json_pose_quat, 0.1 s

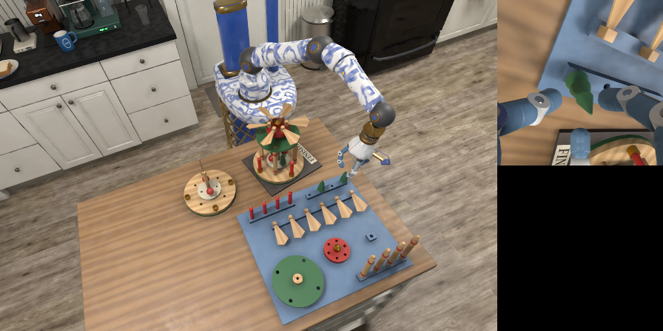R 632 134 93, -2 -27 -96, -9 -96 27, 36, tips 0 -26 147, 22 13 147, -22 13 146. Base. Camera 1164 -388 1033, -59 17 -79, 37 92 -8
{"arm": {"position": [0.632, 0.134, 0.093], "rotation": [0.138, 0.990, -0.044, -0.004], "gripper": 0.036, "thumb": [0.000, -0.026, 0.147], "index": [0.022, 0.013, 0.147], "middle": [-0.022, 0.013, 0.146]}, "base": [0.000, 0.000, 0.000]}

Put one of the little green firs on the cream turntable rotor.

{"arm": {"position": [0.633, 0.134, 0.076], "index": [0.023, 0.013, 0.147], "middle": [-0.023, 0.013, 0.147]}}
